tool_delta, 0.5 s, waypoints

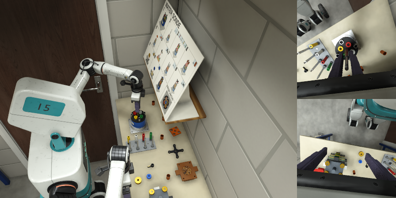R -98 992 437, 0 100 0, -25 0 97, 128. L -60 1088 968, 0 100 0, 14 0 99, 21. Base. Camera 1254, 0 72 70, 100 -1 0

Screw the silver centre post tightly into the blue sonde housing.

R500500500 L499499500500500466501
